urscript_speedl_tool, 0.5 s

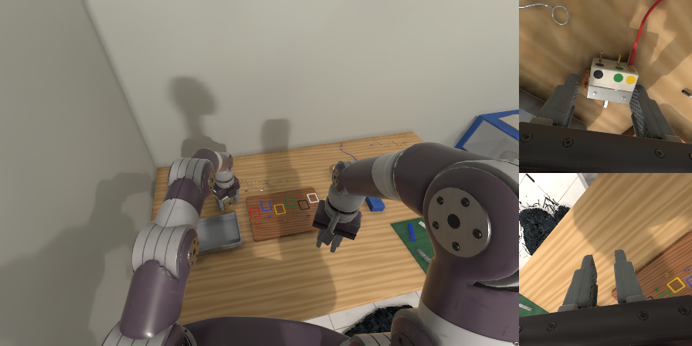R 172 548 288, -4 100 -9, -93 0 38, 25. L -127 758 579, 0 100 0, 76 0 65, 64. Base. Camera 776, 0 71 70, 100 0 0

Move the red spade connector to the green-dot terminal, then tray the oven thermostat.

speedl(in_tool([0.000, 0.000, 0.000, 0.00, 0.00, 0.00]), a=5) # right
rq_move(188) # right
speedl(in_tool([0.001, 0.001, 0.000, 0.00, 0.00, 0.00]), a=5) # left
rq_move(94) # left
set_base([0.000, 0.000, 0.000])
